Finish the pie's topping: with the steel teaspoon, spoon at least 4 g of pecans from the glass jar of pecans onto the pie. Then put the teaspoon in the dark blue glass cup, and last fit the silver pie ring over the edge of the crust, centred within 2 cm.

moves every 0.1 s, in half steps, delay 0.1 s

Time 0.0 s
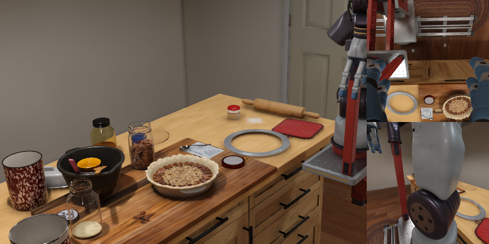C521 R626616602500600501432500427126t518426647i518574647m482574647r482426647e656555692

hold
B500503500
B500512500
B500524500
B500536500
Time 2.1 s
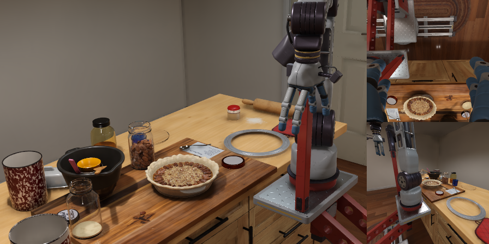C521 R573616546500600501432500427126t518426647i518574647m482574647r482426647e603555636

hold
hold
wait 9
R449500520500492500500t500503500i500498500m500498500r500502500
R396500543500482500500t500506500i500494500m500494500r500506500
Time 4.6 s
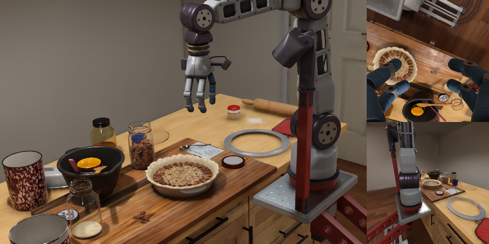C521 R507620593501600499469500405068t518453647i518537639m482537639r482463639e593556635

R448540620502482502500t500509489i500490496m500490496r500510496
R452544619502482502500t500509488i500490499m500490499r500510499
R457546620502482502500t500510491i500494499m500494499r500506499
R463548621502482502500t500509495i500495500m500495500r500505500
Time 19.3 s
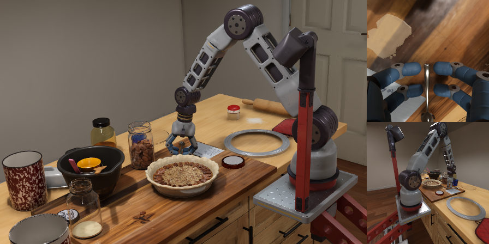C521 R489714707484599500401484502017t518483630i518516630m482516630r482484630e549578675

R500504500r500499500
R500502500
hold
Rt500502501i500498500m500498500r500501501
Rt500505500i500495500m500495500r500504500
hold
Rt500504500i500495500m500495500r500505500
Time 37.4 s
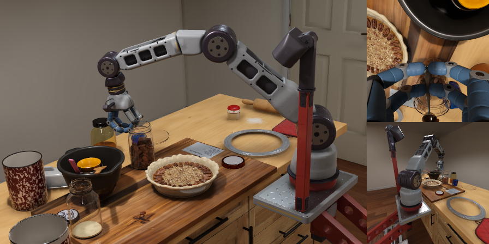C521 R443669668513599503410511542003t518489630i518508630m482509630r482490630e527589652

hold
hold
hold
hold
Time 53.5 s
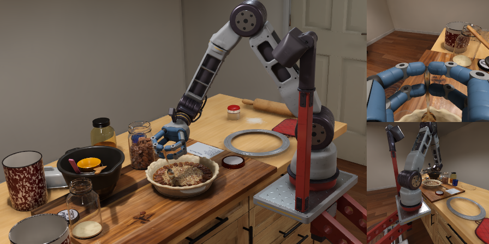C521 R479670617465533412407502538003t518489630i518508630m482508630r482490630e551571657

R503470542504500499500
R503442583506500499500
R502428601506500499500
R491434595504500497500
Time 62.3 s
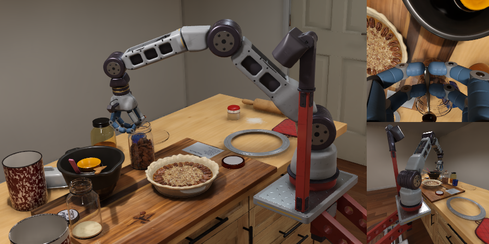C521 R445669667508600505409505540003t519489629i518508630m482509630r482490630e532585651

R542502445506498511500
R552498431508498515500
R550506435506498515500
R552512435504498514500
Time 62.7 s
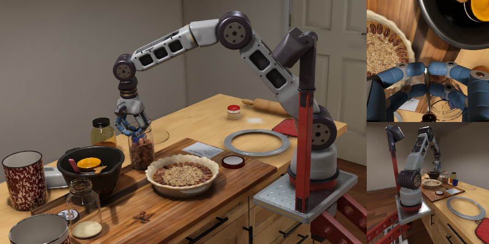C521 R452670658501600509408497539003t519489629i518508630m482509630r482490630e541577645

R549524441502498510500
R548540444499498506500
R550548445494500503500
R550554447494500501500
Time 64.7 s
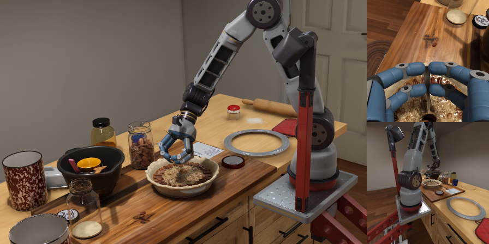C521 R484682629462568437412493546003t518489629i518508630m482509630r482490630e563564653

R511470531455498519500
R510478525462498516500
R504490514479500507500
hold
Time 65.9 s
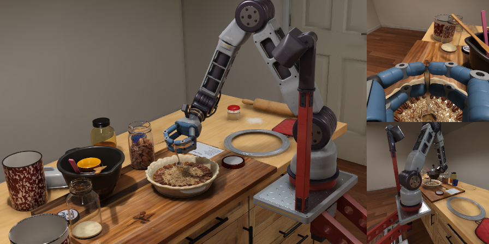C521 R485671636454536419413497548003t518489630i518508630m482509630r482490630e559568664

R444408554
R434420569502500500500
R428432579504502499500
R426446583504502499500
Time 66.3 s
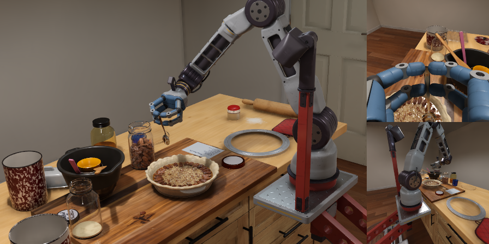C521 R473650647455537419412496548003t519489630i518508630m482509630r482490630e565565663

R430458582504500499500
R433476578
R437490573502502500500
R439500573504502499500
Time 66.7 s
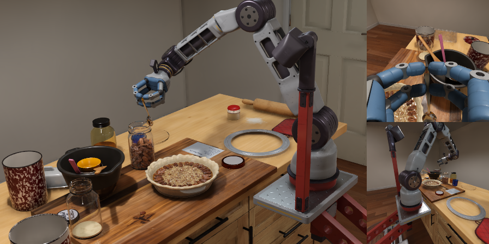C521 R458641665455540420412495547003t519489630i518508630m482509630r482490630e557571670

R444504568504500499500
R464504542
hold
hold
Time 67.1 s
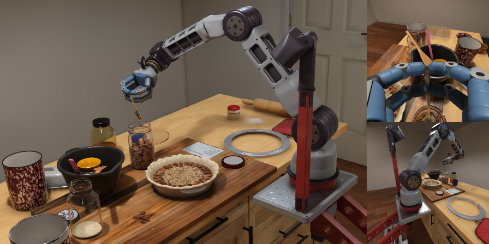C521 R447642678456542421412495547003t518489630i518508630m482509630r482490630e548580678

R500502498500502500500
R500500500
R500504500498500500500
R501524504486498504500t500501501i500496498
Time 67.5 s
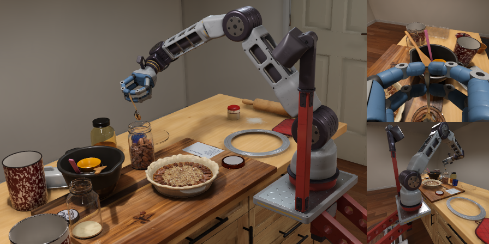C521 R447642678455542421412495548003t519489630i518508630m482509630r482490630e548579678

R499546508473496508500
R498562512467496511500
R500566510469496511500
R501566506477498508500
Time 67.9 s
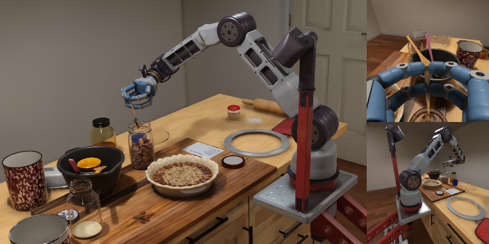C521 R447649679455527415411498546003t519490630i518509630m482509630r482490630e543586684

R503558504485500506500
R502544502494500503500
R501534504504500499500
R503524506510500496500
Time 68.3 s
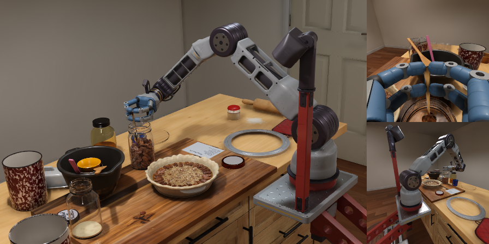C521 R448661680454514412411499546003t519490630i518509630m482509630r482490630e537595690

R504518512513500494500
R507512517513500494500
R508506523511500494500
R510504525511500494500
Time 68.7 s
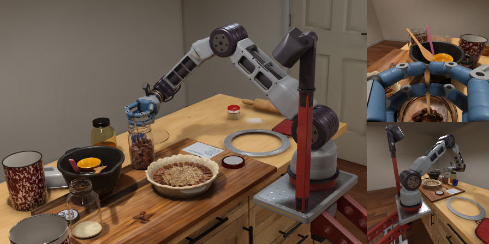C521 R448666682455523414411499546003t519490630i518509630m482509630r482490630e538595690

R510502523514500496500
R506500513510500496500
hold
hold
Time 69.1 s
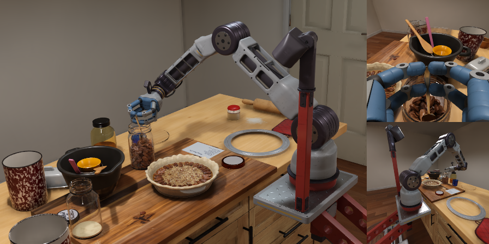C521 R450666687456531416411498546003t519490630i518509630m482509630r482490630e540594691

hold
hold
hold
hold
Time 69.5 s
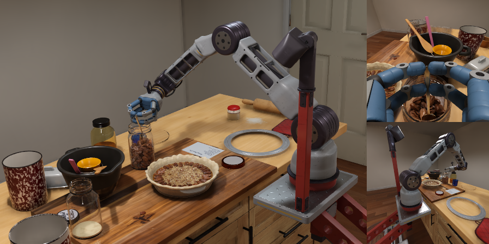C521 R450666687456531416411498546003t519490630i518509630m482509630r482490630e540594691

hold
hold
hold
hold
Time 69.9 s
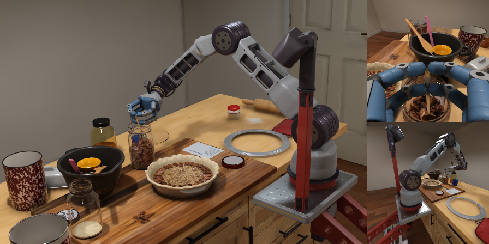C521 R450666687456531416411498546003t519490630i518509630m482509630r482490630e540594691

hold
hold
hold
hold
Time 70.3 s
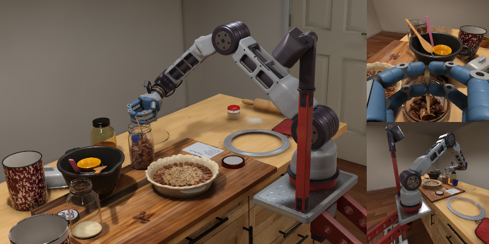C521 R450666687456531416411498546003t519490630i518509630m482509630r482490630e540594691

hold
hold
hold
Rt500501499i500495496m500498500
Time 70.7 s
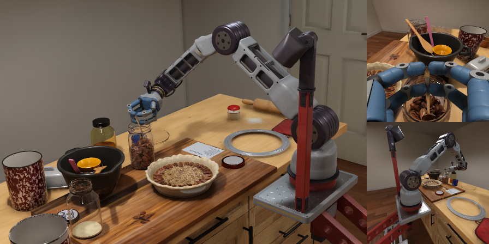C521 R450666687456531416411498546003t519490630i518509630m482509630r482490630e540594691

hold
hold
hold
hold
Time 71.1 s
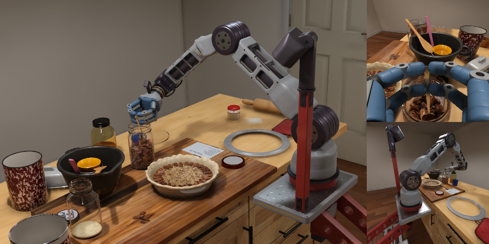C521 R450666687456531416411498546003t519489630i518508630m482509630r482490630e540594691

hold
R494498491511492492500
R487496484524484484500
R484496476534488482500
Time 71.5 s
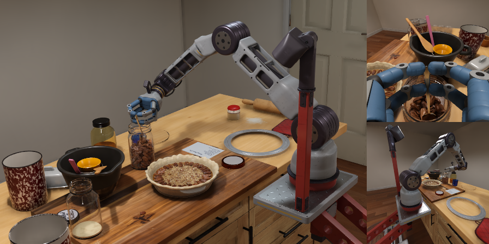C521 R450667686459534416410499544003t519489630i518508630m482509630r482490630e539594690

R488498476536494482500
R490496473536498484500
R488500474536500484500
R489498471536500486500
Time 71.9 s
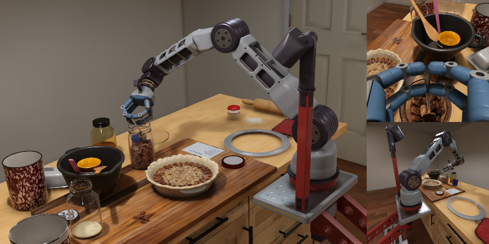C521 R447667681470559425407501538003t519489630i518508630m482509630r482490630e539589682

R489500471536500486500
R489500471536500484500
R487502472536500484500
R488504474536502486500
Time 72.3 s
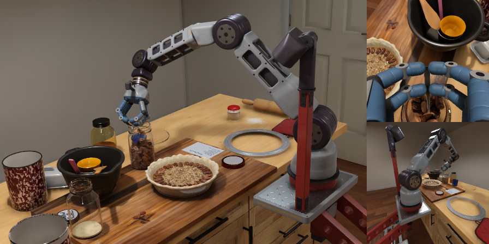C521 R445667676478579443407502538003t519489629i518508630m482509630r482490630e539584672

R490508475536502486500
R493510479538500486500
R493514481538500484500
R493512483538500484500
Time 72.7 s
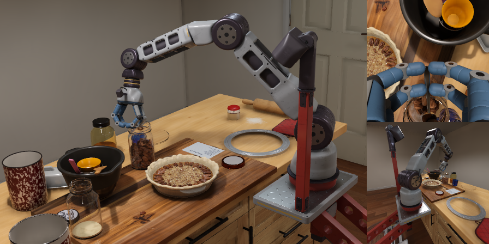C521 R443669672488594467408501539003t519489629i518508630m482509630r482490630e537583663

R494512487540500483500
R495496485540500483500
R493484483538500484500
R496486488525500490500
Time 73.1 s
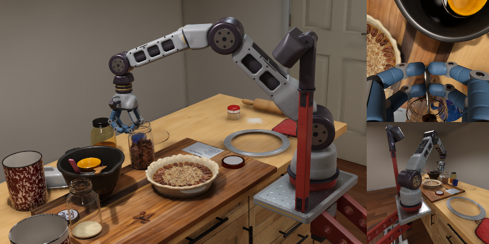C521 R442671669500600495408502539003t519489629i518508630m482509630r482490630e533584655

R499496494
hold
R500500500
hold
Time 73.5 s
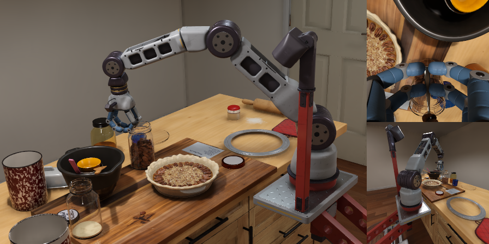C521 R442669668504600506408501539003t519489629i518508630m482509630r482490630e531585651

hold
R522500474502500500500
R542502447504500501500
R552500433504500501500
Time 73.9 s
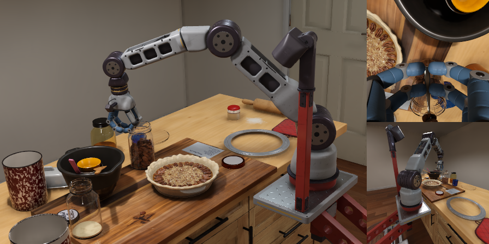C521 R444669666504600506408502539003t519489629i518508630m482509630r482490630e532584650

R553504437504500501500
R553510439
R549520441
R546536444498500500500
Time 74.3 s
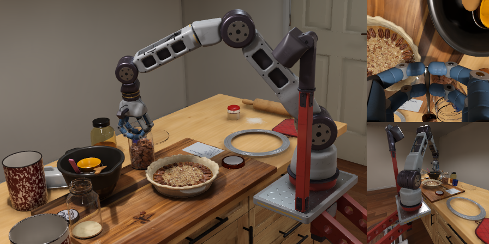C521 R455670653503600509408499539003t519489629i518508630m482509630r482490630e542575643

R546548446496500503500
R546556448494500503500
R546558448492500501500
R544558448492500501500
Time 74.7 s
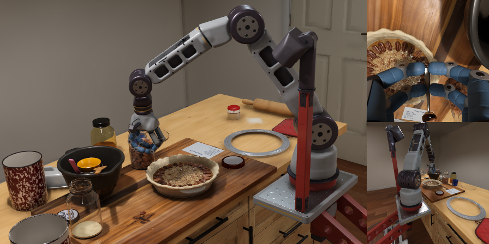C521 R464680641501600507408498539003t519489629i518508630m482509630r482490630e547572639

R543556451494502503500
R543552453490500504500
R540544457485500505500
R528520475473500510500
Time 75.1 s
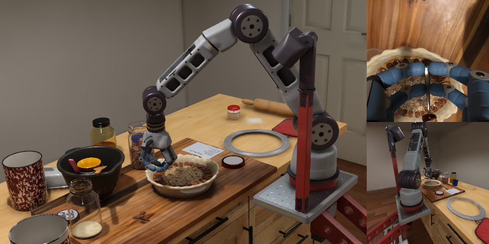C521 R474692630499600502408498539003t519489629i518508630m482509630r482490630e549571635

R517494493460500517500
R509476509451500520500
R506472513447500521500
R505468519449500520500
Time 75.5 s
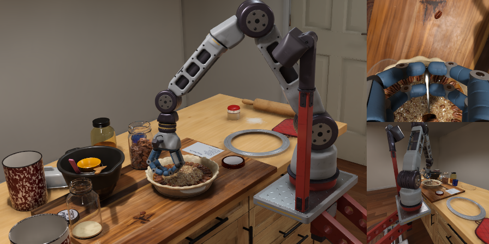C521 R478692626489596476408499540003t519489629i518508630m482509630r482490630e555568641

R506466523451500522500
R508464525451498522500
R508466525451498520500
R508466527453500520500
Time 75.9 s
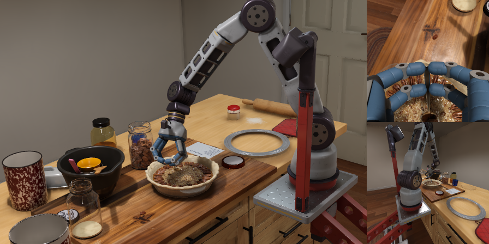C521 R479685630475578443408500540003t519489629i518508630m482509630r482490630e558566651

R511468529453500520500
R513470530453500520500
R511474529456500519500
R507484517474498512500
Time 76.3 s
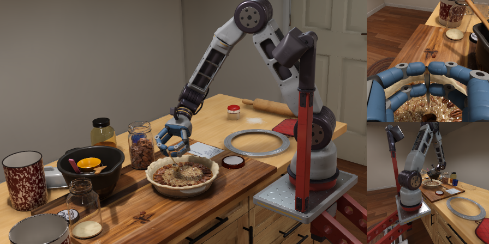C521 R481677635465550421409500541003t519489629i518508630m482509630r482490630e555570662

R503496506490498504500
hold
hold
R500500500
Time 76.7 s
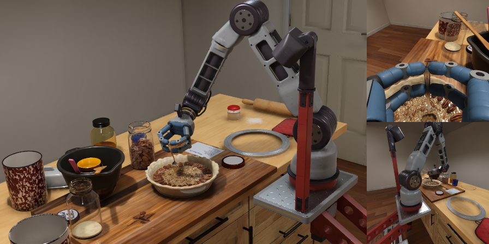C521 R482675637463538415408500540003t519489629i518508630m482509630r482490630e553572666

hold
R500492502
R495450509500504500500
R489406522500506500500
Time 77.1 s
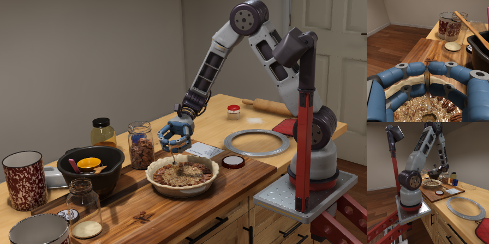C521 R482674637463538415408500540003t519489629i518508630m482509630r482490630e553572666

R482394539500508500500
R469410558502510498500
R457424574502510498500
R449436587502512500500
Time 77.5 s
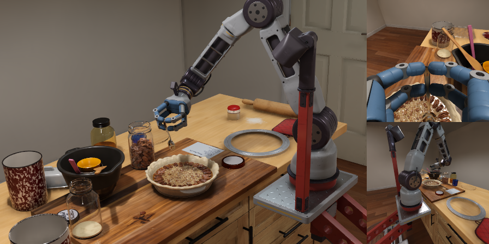C521 R478654645458539418411500545003t519489629i518508630m482509630r482490630e565565663

R445446596502512500500
R443456598502512500500
R441474601502512500500
R442486605502510500500
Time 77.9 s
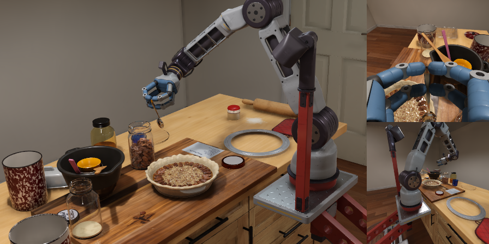C521 R467643665452541422415501553003t519489629i518508630m482509630r482490630e563567668

R438496607500510500500
R438502607498508500500
R440508607500508502500
R442516605500508502500
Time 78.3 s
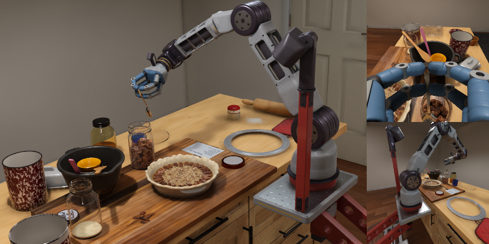C521 R454641688448541426418501558003t519489629i518508630m482509630r482490630e554577681

R446528594500508502500
R453544583500506500500
R462564565500504500500
R469580549
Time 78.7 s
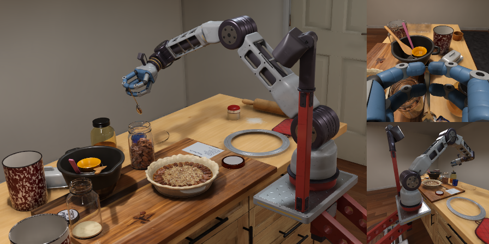C521 R443647709444541428421500561003t519489629i518508630m482509630r482490630e545592694

R481588531
R490584516
R497554505
hold
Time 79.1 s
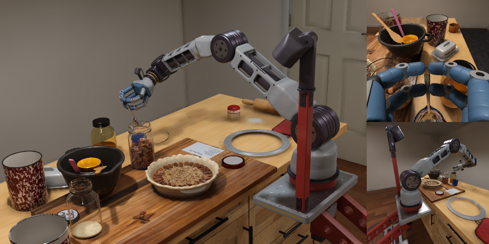C521 R438665717444541428422500562003t519489629i518508630m482509630r482490630e538605701

hold
R500500500
R500504500500502500500t500501501i500496498m500497499
R500526500
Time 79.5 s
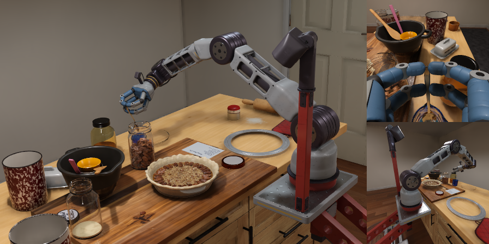C521 R438667717443541429422500562003t519489629i518508630m482509630r482490630e538605702

R502548500500504500500
R502562502
R502560502502504502500
R500558502
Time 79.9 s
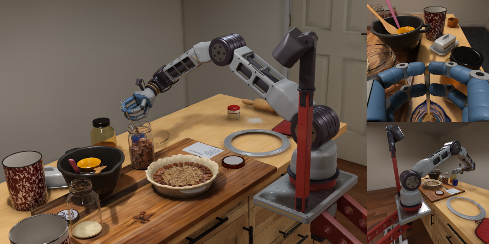C521 R438676717442541430423500564003t519490630i518509630m482509630r482490630e537608703

R502552500502502500500
R502544502
R502532500500502500500
R500526500
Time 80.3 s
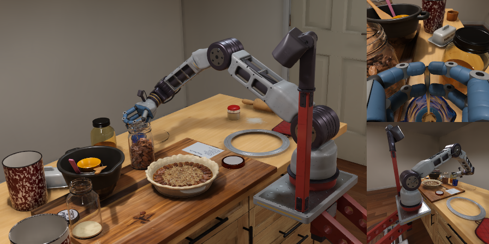C521 R439687717441542431424499565003t519490630i518509630m482509630r482490630e535612704

R500520500
R500512500
R500504500
hold
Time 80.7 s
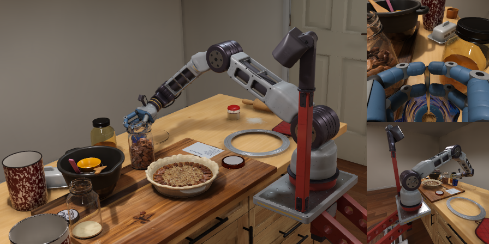C521 R439691717440541432425499566003t519490630i518509630m482509630r482490630e535614705

hold
Ri500498498m500499499r500503498
Ri500499500m500499500r500501500
Rt500499500i500501500m500501500r500499500
hold
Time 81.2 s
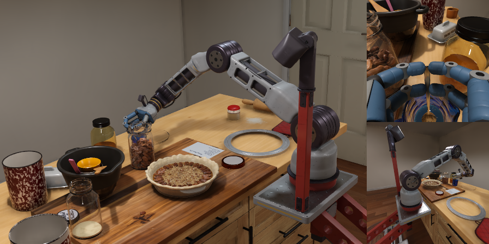C521 R439691717440542432425499566003t519490630i518509630m482509630r482490630e535614705

Rt500498500i500502500m500502500r500498500
Rt500497500i500505500m500504500r500496500
Rt500493500i500508500m500508500r500493500
Rt500493500i500508500m500508500r500493500
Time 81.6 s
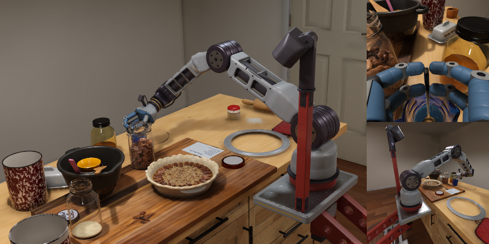C521 R439691717440542432425499566007t519488630i518511631m482511630r482488630e535614705

Ri500506500
hold
hold
hold
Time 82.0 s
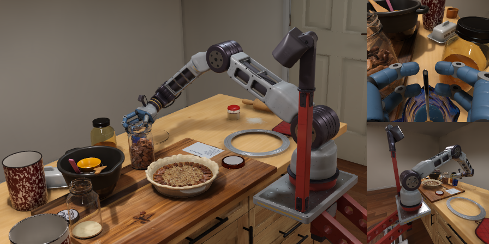C521 R439691717440542432425499566022t518481630i518519631m482518630r482481630e535614705

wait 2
R512480514t500497500i500503500m500503500r500497500
R529458530t500494500i500507500m500507500r500494500
R548448537505502495500t500491501i500510500m500510501r500490501
R563452537509506491500t500491500i500510500m500510500r500490500
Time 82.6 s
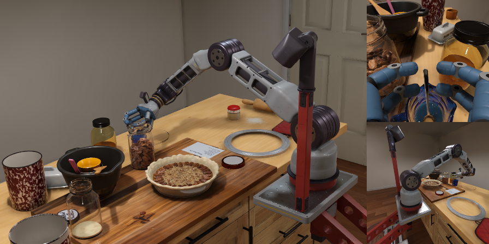C521 R442687720440542432425499566027t518478630i518521631m482521630r482479630e537612706

R581450538512508488500m500507500r500493500
R596450541514510484500
R604450542517510481500t500499500
R606454542519510481500
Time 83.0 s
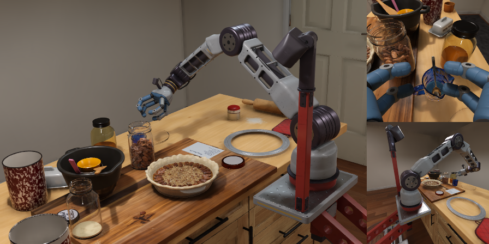C521 R458677728440552439429500570045t519470630i518530631m482530630r482470630e549597704

R608460541519512479500
R610468539519514477500
R608488541518516475500
R608506541518516471500
